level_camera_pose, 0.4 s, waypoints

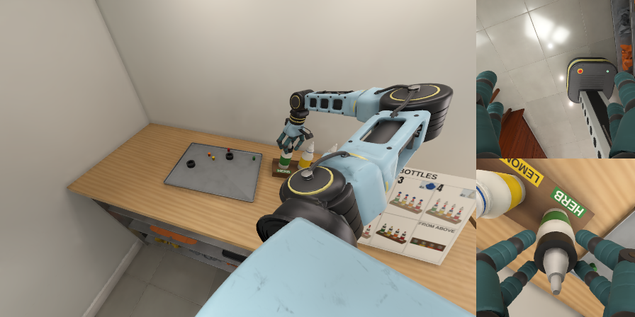R 232 469 553, 0 100 0, -89 0 -45, 38, tips 19 -27 131, 19 27 131, -19 28 131, -19 -27 131. L -526 360 -127, 0 100 0, 58 0 81, 112, tips 19 66 131, 19 -66 131, -19 -66 131, -19 66 131. Base. Head -54 44. Camera 625, 0 70 72, 100 0 0
R558617388500600500411500455038t500500500i500500500m500500500r500500500 L368590218500600500558500581112t500500500i500500500m500500500r500500500 B500500500 E500500

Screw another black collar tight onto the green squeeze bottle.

R558617388500600500411500455022t500509500i500491500m500493500r500507500 E501500
